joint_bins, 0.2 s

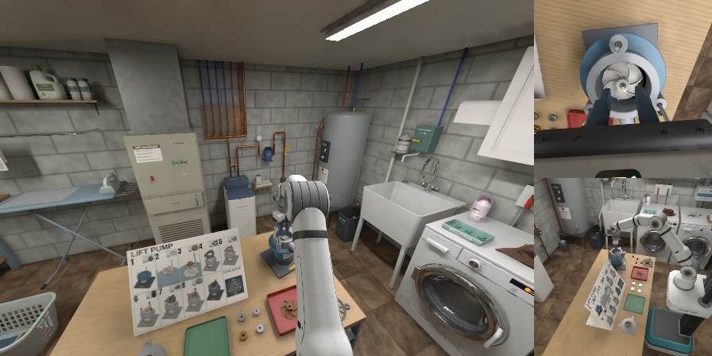R joints 17 41 78 0 61 -31, 665 -186 190, 1 0 -100, 24 -97 0, 32. Torso joints 592. Base. Camera 11 121 780, 87 -29 -39, -32 -95 0

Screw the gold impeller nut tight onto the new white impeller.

127 118 129 128 137 126 88 128 128 128 128
